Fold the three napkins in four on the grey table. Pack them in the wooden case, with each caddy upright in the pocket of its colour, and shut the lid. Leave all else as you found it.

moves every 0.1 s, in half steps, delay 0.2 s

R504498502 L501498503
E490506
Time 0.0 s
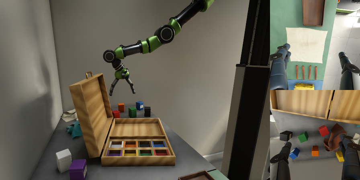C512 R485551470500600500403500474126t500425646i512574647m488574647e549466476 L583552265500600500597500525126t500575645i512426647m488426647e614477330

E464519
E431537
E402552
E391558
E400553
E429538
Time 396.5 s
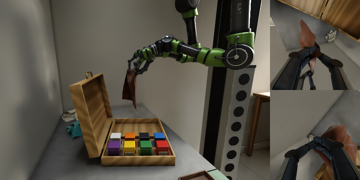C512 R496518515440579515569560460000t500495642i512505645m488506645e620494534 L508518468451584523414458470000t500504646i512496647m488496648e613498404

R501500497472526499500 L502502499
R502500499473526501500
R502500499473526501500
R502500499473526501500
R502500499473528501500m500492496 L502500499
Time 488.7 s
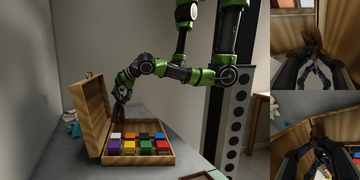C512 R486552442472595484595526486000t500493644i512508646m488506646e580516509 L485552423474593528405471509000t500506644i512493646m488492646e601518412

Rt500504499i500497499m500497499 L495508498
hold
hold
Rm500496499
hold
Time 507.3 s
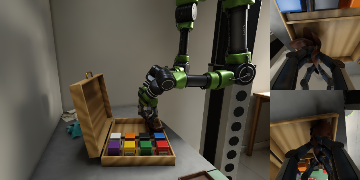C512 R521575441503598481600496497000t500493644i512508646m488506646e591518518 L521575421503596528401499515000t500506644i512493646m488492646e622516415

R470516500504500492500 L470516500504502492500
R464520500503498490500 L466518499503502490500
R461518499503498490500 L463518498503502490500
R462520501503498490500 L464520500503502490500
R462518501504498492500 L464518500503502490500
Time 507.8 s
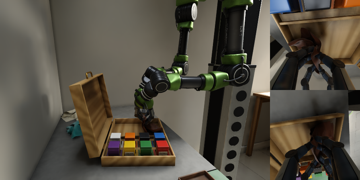C512 R516577441508598483600491497000t500493644i512508646m488506646e588517515 L516577421508595529401503517000t500506644i512493646m488492646e616517414

R462518501504498492500 L462518501501504491500
R462518501504498492500 L461518499501504491500
R462518501501500491500 L460518500501504491500
R462518501501500491500 L461518499501502491500
R462518501501498491500 L462518501501502491500
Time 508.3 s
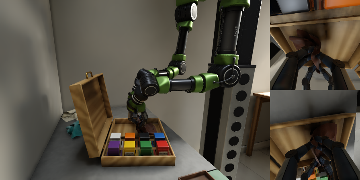C512 R509581441514598485599485498000t500493644i512508646m488506646e581516509 L509581421515594530402509519000t500506644i512493646m488492646e604518413

R462518501501498491500 L462518501499502492500
R462518501500498489500 L462516501499504492500
R460516501499500490500 L460516501499504492500
R460514500499498490500 L460514501501504491500
R460512500499498490500 L460512500501502491500
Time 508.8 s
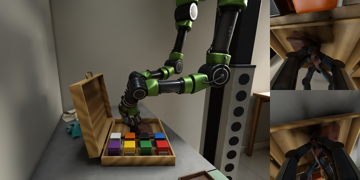C512 R501585441521597486598479499000t500493644i512508646m488506646e573513504 L501585421521593530403515521000t500506644i512493646m488492646e593517411

R458512500500498489500 L458510500500502489500
R460510501500498489500 L460510500500504489500
R465508502501498491500 L464508500499504490500
R473504501499500492500 L472506499
R484502502501500496500 L483502500499502496500
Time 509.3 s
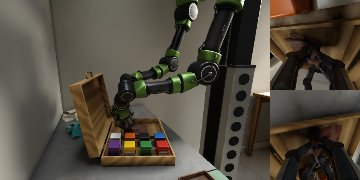C512 R493588441529595485596471500000t500493644i512508646m488506646e563509499 L493588421528591530405522523000t500506644i512493646m488492646e580515410

hold
hold
hold
hold
L501498502
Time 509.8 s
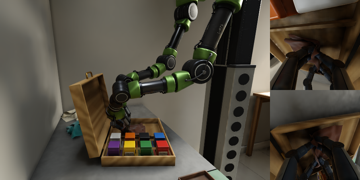C512 R490589441531594486595469500000t500493644i512508646m488506646e558506497 L490589421531590529406524524000t500506644i512493646m488492646e573513409

hold
R501498502t500503499i500497499m500497499 Lt500498499i500502499m500503499
Rt500497500i500501500m500502500 Lt500504501i500497500m500498500
R500496500t500489501i500508500m500510500 L501496502500498500500t500511502i500491501m500492501
R500496500t500493501i500505500m500506500 L501494502t500508502i500494501m500495501
R500494500t500488501i500512501m500512501 Lt500513501i500488501m500488500
R501492502498500501500t500496500i500505500m500505500 L501492502t500504500i500496500m500496500
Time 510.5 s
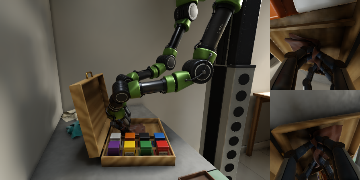C512 R490588441531594486595469500006t500488645i512511646m488511646e558506497 L490588421531591529406524524007t500512645i512488646m488488647e573513409

R499490503499500503500t500489500i500511500m500511500 L501490502501500502500t500510500i500490500m500490500
R499486503499500504500t500497500i500503500m500504500 L499486503501498504500t500503500i500497500m500497500
R498476501501500508500t500490500i500510500m500511500 L498478501501498508500t500510500i500489500m500489500
R498466501500502511500t500497500i500504500m500504500 L498466501500496511500t500503500i500497500m500497500
R498456501499502515500t500492500i500509500m500509500 L498456501499496515500t500508500i500492500m500491500
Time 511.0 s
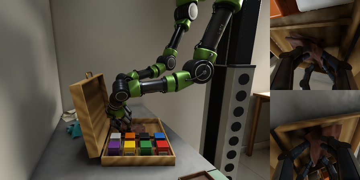C512 R489587441530594485595470500027t500477645i512521647m488522646e558507497 L490587421530591530406523523028t500523646i512478647m488479647e574513409

R501450502499504515500 L500448500499494515500
R501444504500502517500t500495500 L503444501500494517500i500495500
R504444505500502517500m500502500 L504442501500494517500
R506442506500502517500 L508444499500496517500
R511444507500504517500 L511444496499496515500
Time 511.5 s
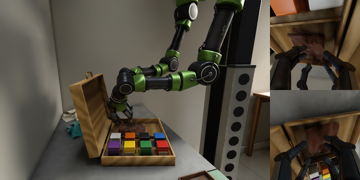C512 R489578441520597485598480499045t500468646i512531647m488531647e563509500 L489578421520593531403514520045t500531646i512470647m488469647e580515410

R515444507500504517500 L515444495501496515500
R518446508500502517500 L517444494501494515500
R520446510500502517500 L521446493500494517500
R523448511499502515500 L523448492499494515500
R523456511500502513500 L521456493498496513500
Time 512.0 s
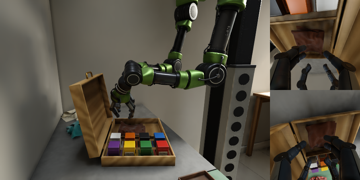C512 R490568442508598485600491497046t500468646i512531647m488531647e570513503 L491568420508595531401503517046t500532646i512469647m488469647e588516411

R518464508500502511500 L520464495500498511500
R513478506 L514478497500498506500
hold
hold
hold
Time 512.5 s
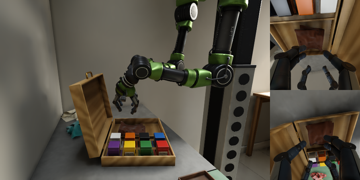C512 R494560443500599484600499496046t500468646i512531647m488531647e576515507 L494560418500595531401496514046t500532646i512469647m488469647e596517411

hold
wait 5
R501498502
R502496506501500502500 L503494501501500504500
R503490514501500504500 L507488502501500508500
R503484527505498507500 L512480504501500515500
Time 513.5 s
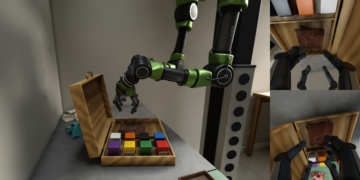C512 R494560443500599484600499496046t500468646i512531647m488531647e577515507 L494560418500595531401495514046t500532646i512469647m488469647e596517411

R503476539508498510500 L519472506501502521500
R502470548508496512500 L522468507503502527500
R502470552509496514500 L524470508504500528500
R498470554509496514500 L522472507504500530500t500501500
R495472553511498513500 L522476509504500530500
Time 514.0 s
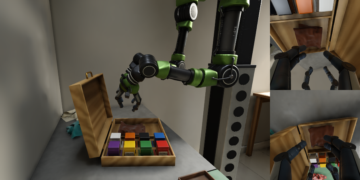C512 R494557449495599488600504497046t500468646i512531647m488531647e579516510 L496556419489594532402484514046t500532646i512469647m488469647e603518412

R493474551511498513500 L522478509505498532500
R492474550512498515500 L523480511505496532500
R491476552510496516500 L523480511504496530500
R489476553510496516500 L524480513504494530500
R485478554510496516500t500499500 L522482513504494530500
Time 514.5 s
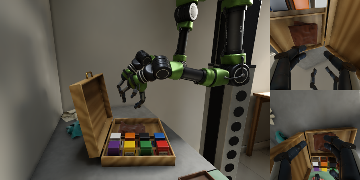C512 R492552459486599495599514500046t500468646i512531647m488531647e584517514 L500552421470589535408464513047t500533646i512469647m488469647e616517415

R482478555512498517500 L522482515504492530500
R476478557510498517500i500501500m500501500 L523482517504490530500i500499500
R472480559513498519500 L523482517506488530500
R466480561511496519500t500499500 L524480521504486528500
R463480562514496521500i500501500m500501500 L525480523504486528500
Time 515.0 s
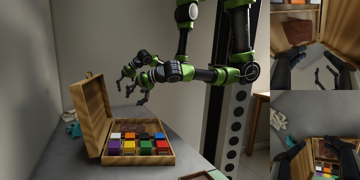C512 R488547470476597501597524503047t500467646i512531647m488531647e588517518 L503548423451580536416446507047t500533646i512469647m488469647e629514417

R457480564514496522500i500501500m500501500 L526480527503484527500m500499500
R451478564514496522500 L526478531502482525500
R445480560513496523500 L527478533503482520500
R441480555512494521500 L525476534502482516500
R439482549511494519500 L523478534500484513500
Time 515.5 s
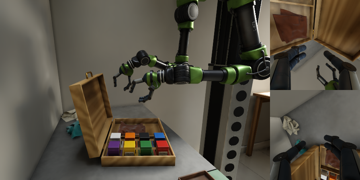C512 R480544482463592509593536508049t500466646i512532647m488532646e590518520 L507544428434568532427431497047t500533646i512468647m488468647e641510415

R433482543510494517500 L522478537500484506500
R425484540510494516500 L521480541500484500500t500501500i500499500
R418488533510494516500 L520480544499484492500
R415490528508496516500 L521482546497484486500
R414492522507496514500 L520482550497486480500
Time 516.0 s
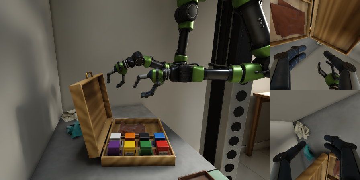C512 R468541491453587513588545514049t500466646i512532647m488532646e588517520 L511540434427563525433426490048t500533646i512468647m488468647e647507403

R417494517505496513500 L520482550498486475500
R424496512504496511500 L518482551498490471500
R431498508 L517484547499492468500m500499500
R438498505503498508500 L514484546499496468500
R443498501 L513484542499498468500
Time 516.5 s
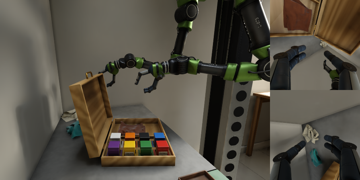C512 R450539495444582516583553520049t500466646i512532647m488532646e578516517 L514536443434574517425437483049t500533646i512468647m488468647e639508391

R447498500502500506500 L510484539499500468500
R450498497500500506500 L508486535499500468500
R460498495 L507488531499502473500
R471498496 L506492523498502477500
R482498498501498502500 L505494515
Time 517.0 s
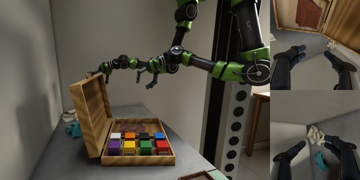C512 R439539496441579517581555521049t500466646i512532647m488532646e569514515 L517534451451586515413453482049t500533646i512468647m488467647e628513394

hold
hold
hold
hold
hold
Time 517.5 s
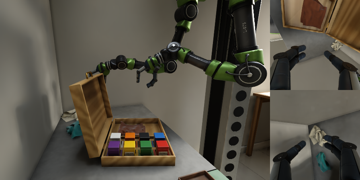C512 R435539495440579516580556521049t500466646i512532647m488532646e565513514 L517533453458589515410460483049t500533646i512468647m488467647e623515398

R503502501 L500504500
R503512501e500514500 L502514499e498514501
R503526501e500528500 L503528501e498530501
R502544499e500544500 L503546501e500546500
R502558499e500552500 L503560501e500552500
R502564499e500556500 L502564499e502556499
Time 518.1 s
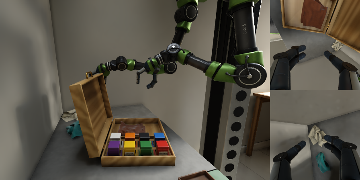C512 R435542495440579516580556521049t500466646i512532647m488532646e565514514 L517536453458590515410460483049t500533646i512468647m488467647e623516398

R502566499e500558500 L502566499e502558499
R502562499e500558500 L502560499e500558500
R503558501e500558500 L503558501e500558500
R503556501e500558500 L503556501e498558501
R503554501e498558501 L503556501e498558501
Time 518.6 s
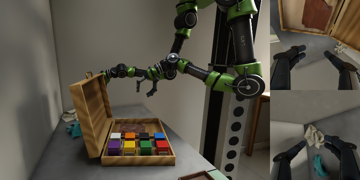C512 R435554495440579516580556521049t500466646i512532647m488532646e565525514 L517548453458589515410460483049t500533646i512468647m488467647e623527398

R502556499e498558501 L503558501e498558501
R502556499e497558499 L503556501e498558501
R502556499e497558499 L503556501e498558501
R503554501e498558501 L502556499e499558503
R503550501e498558501 L502552499e499558503
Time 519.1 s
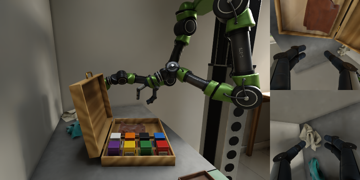C512 R435565495440579516580556521049t500466646i512532647m488532646e566536514 L517559453458589515410460483049t500533646i512468647m488467647e623538398

R503540501e497554499 L502542499e495558504
R502526499
hold
hold
hold
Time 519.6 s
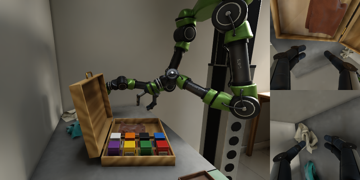C512 R435574495440579516580556521049t500466646i512532647m488532646e565547514 L517568453458589515410460483049t500533646i512468647m488467647e623549398

hold
B507500500
B519500500
B532500500
R492506501 B536500500
B531500500
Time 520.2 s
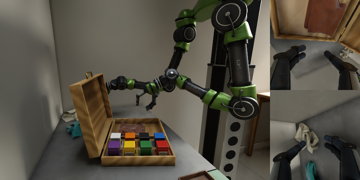C512 R433573495440578516580557522049t500466646i512532647m488532646e562547514 L515567453457589515410460483049t500533646i512468647m488467647e620549398

B517500500
hold
hold
hold
hold
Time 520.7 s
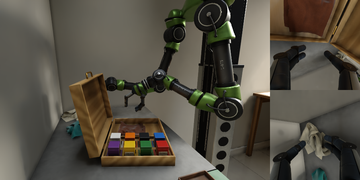C512 R419575494441579516580556521049t500466646i512532647m488532646e550548513 L501568452459590515409461483049t500533646i512468647m488467647e608549396

hold
hold
hold
hold
hold
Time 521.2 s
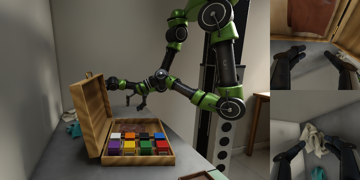C512 R420575494441579516580556522049t500466646i512532647m488532646e550547513 L502568452458590515410461483049t500533646i512468647m488467647e608549397

L503500501
hold
hold
hold
R503500501501502496500
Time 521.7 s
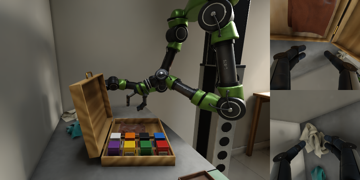C512 R421574494440579516580556522049t500466646i512532647m488532646e551548513 L503568452458589515410460483049t500533646i512468647m488467647e608549397

R503502501501504491500t500501500i500499500
R500506500500508483500t500504499i500497499m500497499
R498510501500510477500t500502500i500498500m500498500
R498514501499512473500t500504500i500497500m500497500
R500516500500512470500t500501500
